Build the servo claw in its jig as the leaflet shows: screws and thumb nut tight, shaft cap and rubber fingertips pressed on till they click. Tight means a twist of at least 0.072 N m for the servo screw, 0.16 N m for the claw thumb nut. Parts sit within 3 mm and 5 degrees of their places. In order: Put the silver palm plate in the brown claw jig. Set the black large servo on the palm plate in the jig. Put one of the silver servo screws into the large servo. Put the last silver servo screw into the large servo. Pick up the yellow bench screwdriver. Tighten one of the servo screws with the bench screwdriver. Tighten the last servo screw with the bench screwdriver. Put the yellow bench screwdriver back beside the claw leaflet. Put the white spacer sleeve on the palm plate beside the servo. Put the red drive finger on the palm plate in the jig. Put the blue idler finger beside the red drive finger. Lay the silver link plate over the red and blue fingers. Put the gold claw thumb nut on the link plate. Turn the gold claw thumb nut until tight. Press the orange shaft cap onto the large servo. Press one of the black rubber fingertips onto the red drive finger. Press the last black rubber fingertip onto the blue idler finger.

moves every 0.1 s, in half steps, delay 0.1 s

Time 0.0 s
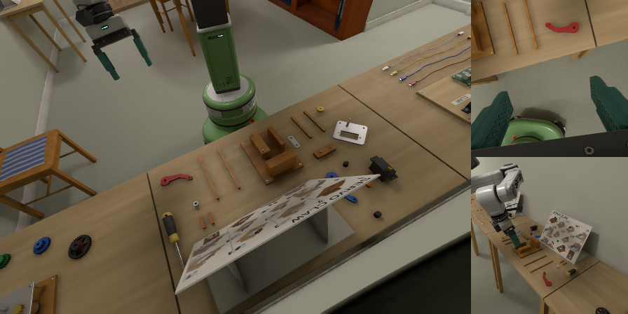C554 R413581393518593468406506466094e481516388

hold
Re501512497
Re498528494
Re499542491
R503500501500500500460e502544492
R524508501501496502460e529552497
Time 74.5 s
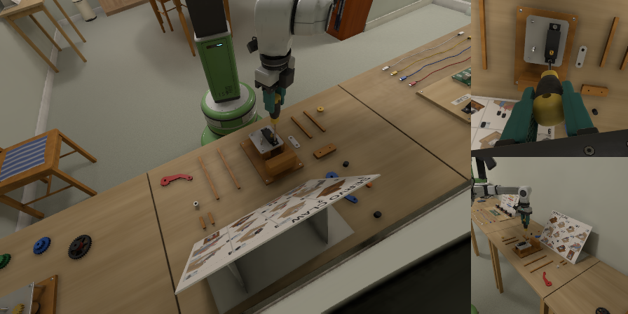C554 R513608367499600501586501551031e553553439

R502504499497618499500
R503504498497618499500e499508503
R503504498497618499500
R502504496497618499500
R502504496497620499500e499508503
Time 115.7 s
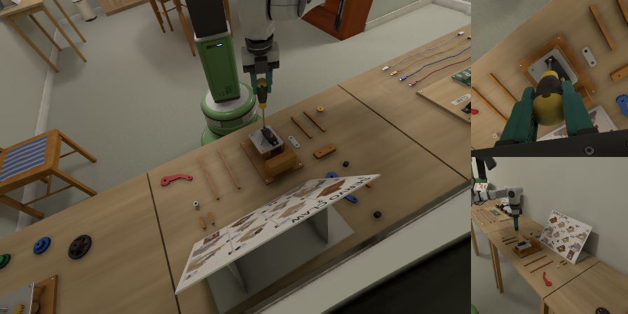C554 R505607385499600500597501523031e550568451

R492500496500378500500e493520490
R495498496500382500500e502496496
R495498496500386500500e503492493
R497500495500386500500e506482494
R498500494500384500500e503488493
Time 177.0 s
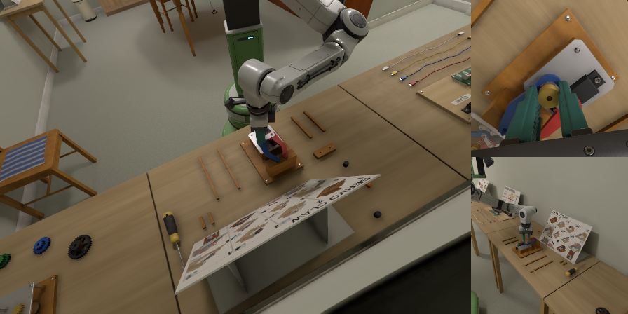C554 R502642367500600500532500595024e571584412

R500502500499620498500e512444471
R500502500499620498500
R500502500500620500500
R500502500500620500500e505450475
R500502500499620498500
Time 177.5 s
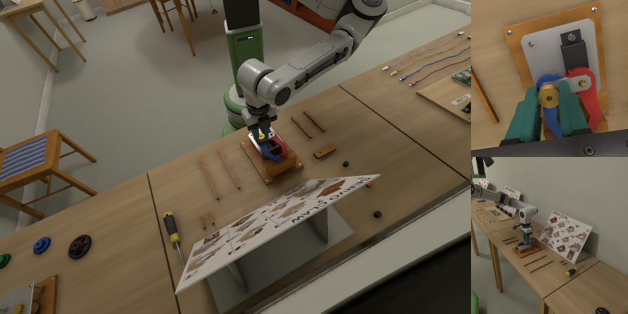C554 R502642367500600500599500515024e574570406

R500502500499620498500
R500502500500620500500e500454478
R500502500500618500500
R500502500499618498500
R500502500499620498500e493460478
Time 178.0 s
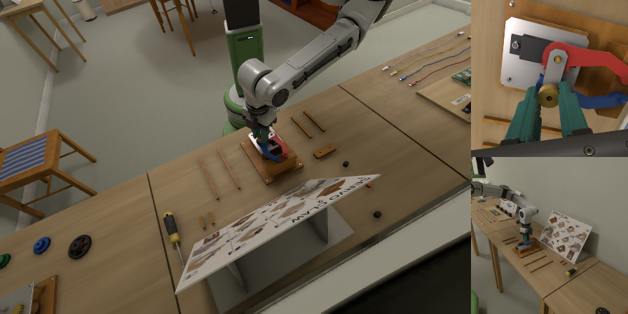C554 R502642367500600500559500420024e574559400

R500502500500620500500
R500502500500620500500
R500502500498620501500e492464484
R500502500498620501500
R500502500498620501500
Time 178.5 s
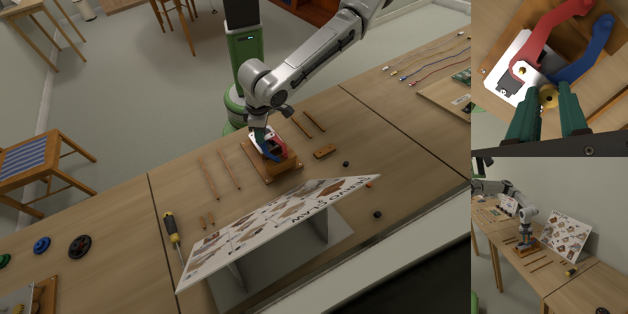C554 R502642367499600500456500410024e572549396

R500502500498620501500
R500502500498620501500e487470484
R500502500498620501500
R500500500500618500500
R500500500498610501500
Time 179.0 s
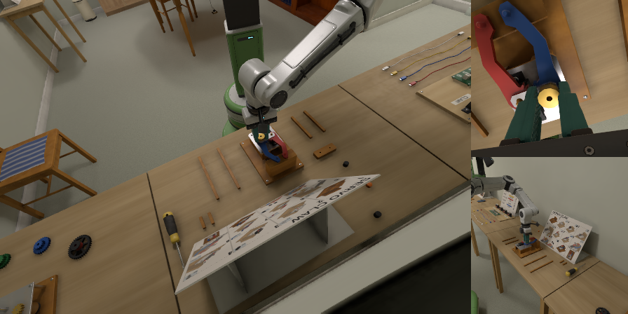C554 R502642367499600501400499498024e569542392

R500500500498572501500e494488492
hold
R498500501500504500500
hold
R500500500500500500515
R500500500500500500509
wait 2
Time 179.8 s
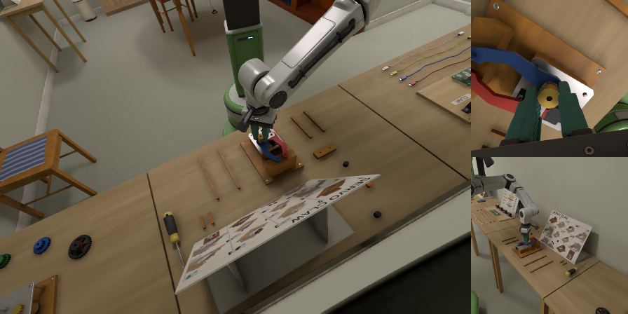C554 R502642367499600500408499540024e569541391

hold
hold
R500500500500492500500
R498500501500452500500
R498500501500408500500e507514507
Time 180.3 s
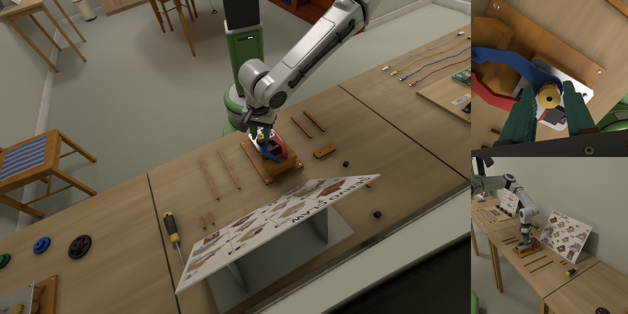C554 R502642367499600500406499534033e569542392

R500500500500386500500
R499500498500380500500
R500500500500380500500e508528512
R500498500500380500500
R500500500500382500500
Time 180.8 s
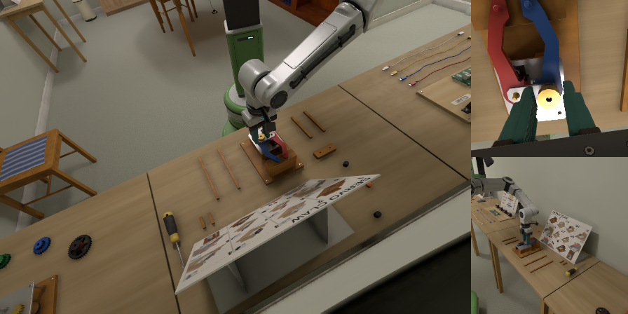C554 R502642367499600500423499436033e572548395

R500500500500382500500e506530513
R500500500502380499500
R499498498502380499500
R500500500500380500500e505534516
R500500500499382498500
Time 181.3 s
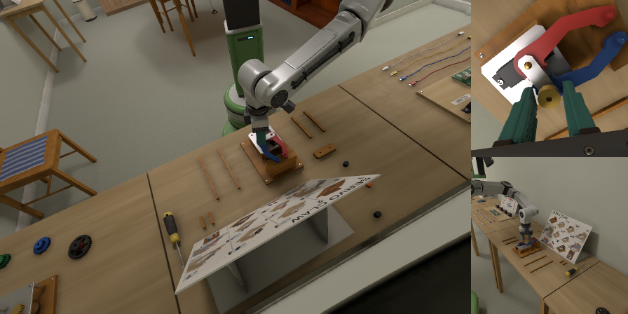C554 R502642367500600500522500402033e573557399

R500500500500382500500
R500500500500382500500e502538518
R501500502500380500500
R500500500500380500500
R500500500500380500500e499544520
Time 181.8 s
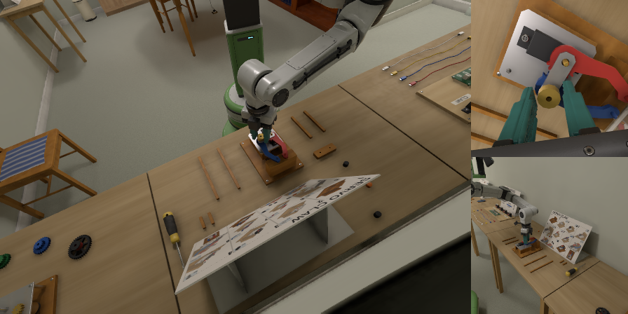C554 R502642367500600500597500474033e574568405

R501500502500382500500
R498498501500382500500
R500498500500380500500e491546523
R500500500500380500500
R501500502500382500500
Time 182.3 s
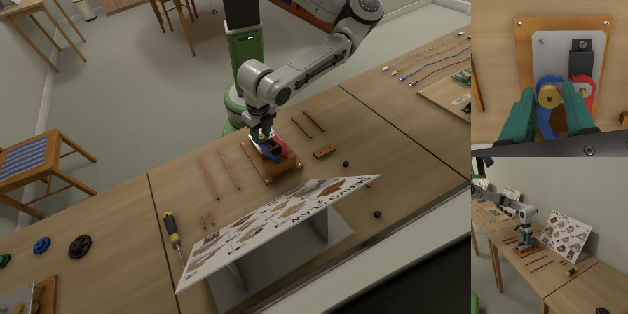C554 R502642367500600500567500574033e572581411

R499500503500382500500e482554527
R498500501500388500467
R500500500500430500500
R500500500500474500500
hold
